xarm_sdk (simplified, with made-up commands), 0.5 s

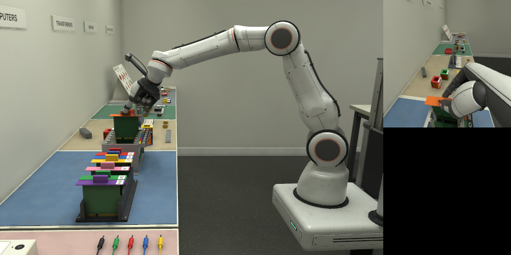R 717 -388 207, 58 -10 -81, -17 -99 1, 0, tips 22 53 176, 23 79 179, 9 64 89, -14 61 80, -31 59 72. Camera 566 961 492, -8 -96 -26, -100 8 2
arm.set_servo_cartesian([717.4, -388.5, 207.3, 179.6, -36.1, -9.3])
arm.set_gripper_position(0)
arm.move_thumb(21.9, 53.1, 176.3)
arm.move_index(23.2, 78.7, 178.7)
arm.move_middle(9.4, 64.4, 89.1)
arm.move_ring(-14.2, 60.8, 79.6)
arm.move_little(-31.1, 59.2, 72.2)

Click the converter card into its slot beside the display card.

arm.set_servo_cartesian([717.0, -388.4, 146.1, 172.7, -36.9, -5.2])
arm.set_gripper_position(2)
arm.move_thumb(24.7, 68.1, 171.3)
arm.move_index(25.8, 63.0, 173.0)
arm.move_middle(9.4, 64.4, 89.0)
arm.move_ring(-14.4, 61.2, 79.2)
arm.move_little(-30.4, 59.2, 72.2)
